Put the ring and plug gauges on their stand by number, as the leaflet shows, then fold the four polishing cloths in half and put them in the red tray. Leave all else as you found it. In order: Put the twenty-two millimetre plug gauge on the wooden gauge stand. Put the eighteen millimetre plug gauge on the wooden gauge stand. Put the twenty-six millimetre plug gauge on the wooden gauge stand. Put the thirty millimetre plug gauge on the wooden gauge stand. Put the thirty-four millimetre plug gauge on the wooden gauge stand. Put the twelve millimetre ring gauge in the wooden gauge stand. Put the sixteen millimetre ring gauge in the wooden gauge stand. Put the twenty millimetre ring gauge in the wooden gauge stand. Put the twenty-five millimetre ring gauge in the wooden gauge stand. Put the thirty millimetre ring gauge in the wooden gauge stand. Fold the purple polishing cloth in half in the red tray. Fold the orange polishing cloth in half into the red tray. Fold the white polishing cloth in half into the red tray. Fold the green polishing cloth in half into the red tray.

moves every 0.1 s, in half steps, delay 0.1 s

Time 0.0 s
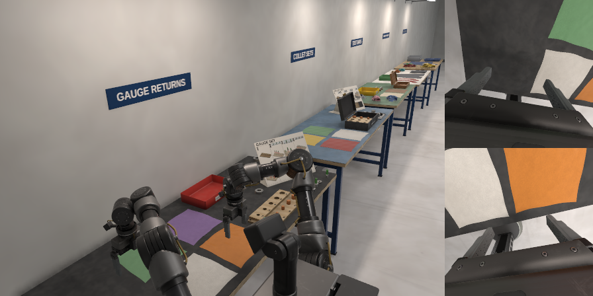C520 R500699545500600500561500579110e564624541 L406690486500600500561500579110e445634435

hold
R500496500 L500496500
R500490500e500490500 L500490500e500490500
R500480500e500480500 L500480500e497478499
R502470499e501468502 L499470498e497468499
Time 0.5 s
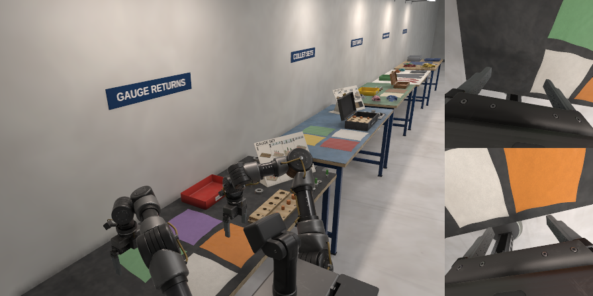C520 R500698545500600500561500579110e564623541 L406689486500600500561500579110e445634435

R501462497e500462500 L499460498e500462500
R500452500e499456498 L500452500e505456502
R500444500e500452496 L500444500e509450500
R500450500e501454497 L500450500e505456502
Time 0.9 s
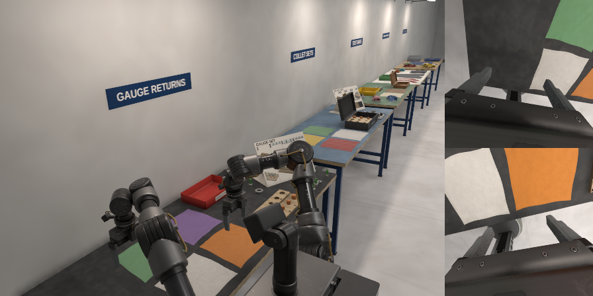C520 R500687545500600500561500579110e564613540 L406678486500600500561500579110e446623435

R499454498e499456498 L502454499e502454499
R500460500e498458501 L500460500e499460503
R500456500e500456500 L500456500e499454498
R500456500e500456500 L500456500e499458503
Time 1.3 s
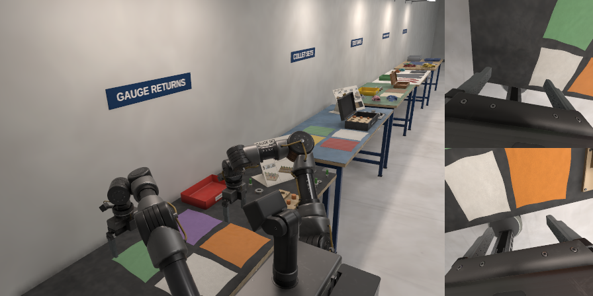C520 R500679545500600500561500579110e564606540 L406670486500600500561500579110e446616435

R500456500e500456500 L500456500e500458500
R500456500e500456500 L500456500e499454498
R500454500e500456500 L500454500e501452497
R499452498e500454500 L499452498e501454497
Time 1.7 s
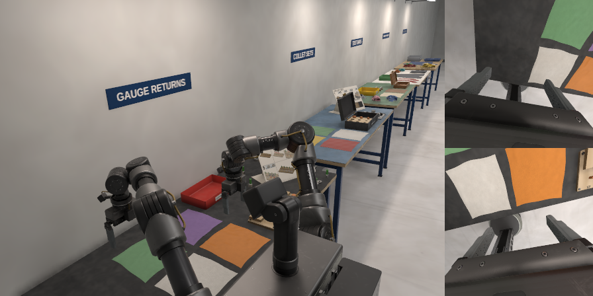C520 R500670545500600500561500579110e564597540 L406660486500600500561500579110e446607435

R501458497e500458500 L500458500e499460503
R500458500e500458500 L500458500e498458501
R500458500e500458500 L500458500e500458500
R500458500e500458500 L500456500e500458500
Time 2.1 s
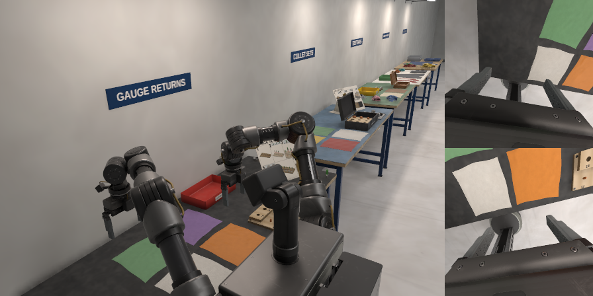C520 R500660545500600500561500579110e564587540 L406651486500600500561500579110e446598435

R500458500e500458500 L500458500e499460503
R500456500e500456500 L499458498e499458503
R500454500e500456500 L499456498e500456500
R502456499e500458500 L502456499e500456500
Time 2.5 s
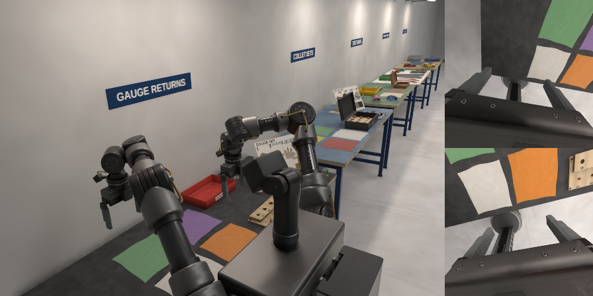C520 R500651545500600500561500579110e564578540 L406642486500600500561500579110e446589435

R499456498e500456500 L502454499e502454499
R499460498e500458500 L500458500e498458501
R500468500e500462504 L500468500e493462499
R500476500e501470506 L500478500e490470498
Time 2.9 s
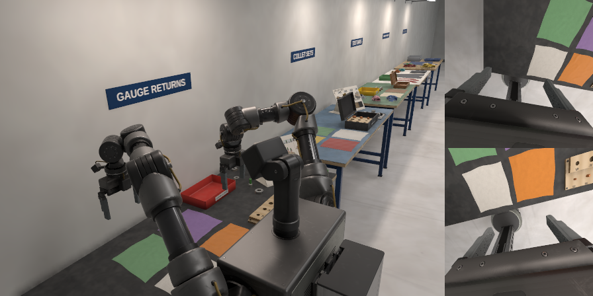C520 R500642545500600500561500579110e564567540 L407633486500600500561500579110e446578435

R500486500e500482504 L500488500e495482498
hold
hold
hold
hold
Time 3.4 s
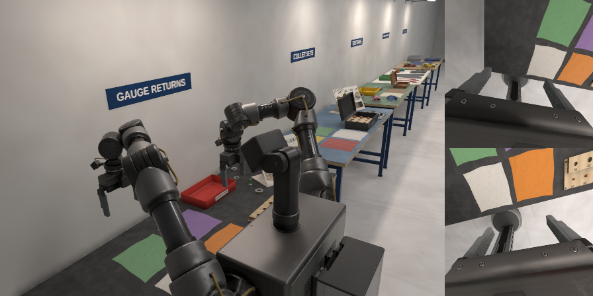C520 R500640545500600500561500579110e564565541 L406631486500600500561500579110e445575435

L499498498
B500500498
B500500494
B500500486
B500500478
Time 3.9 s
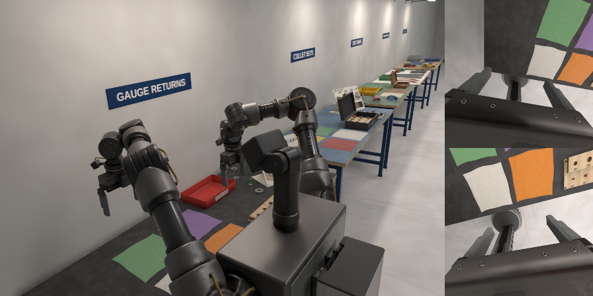C520 R502640545500600500562500578110e566565540 L407631487500600500562500579110e445575436

L504498503 B500500471
R505500502 B500500465
B500500458
B500500451
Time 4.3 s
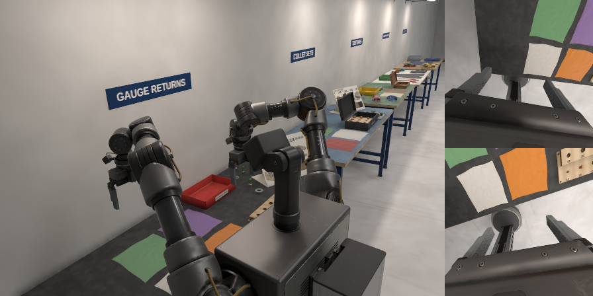C520 R512640548500600500568500574110e575565538 L413631497500600500567500574110e447575443

L503498501 B500500445
B500500439
B500500435
B500500430
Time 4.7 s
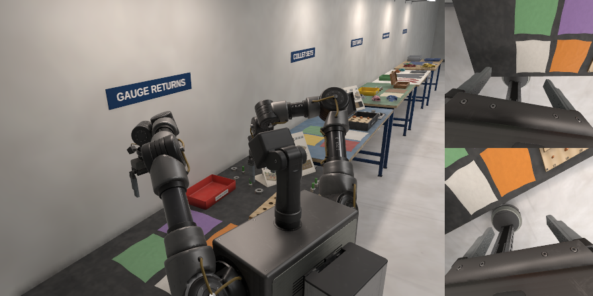C520 R534640550500600500578500562110e594565531 L428631516500600500578500562110e454575457

R502500499 L502500499 B500500425
B500500422
B500500419
R502498499 B500500416
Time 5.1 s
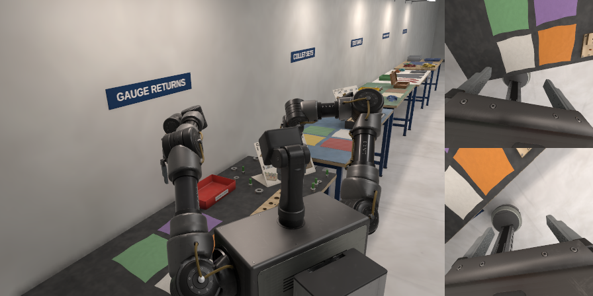C520 R564640548500600500590500544110e619565517 L453631537500600500590500544110e465576474

B500500416
R501498497 B500500414
B500500413
B500500413
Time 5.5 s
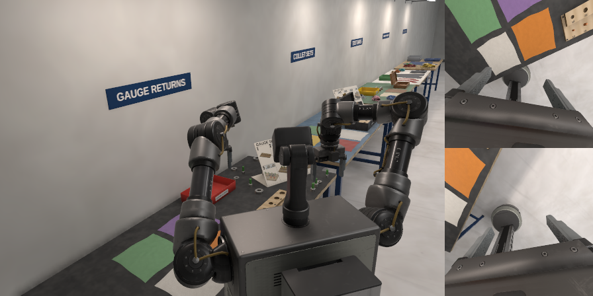C520 R597640538500600500598500520110e642565494 L487631555500600500598500521110e483576490

B500500414
B500500415
B500500417
B500500419
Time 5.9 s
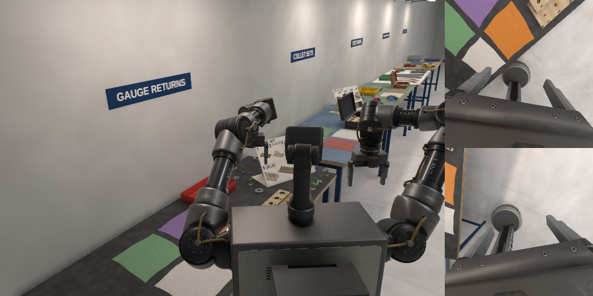C520 R627640519500600500600500495110e659565465 L524631563500600500600500496110e504576502

B500500423
B500500427
B500500432
B500500436
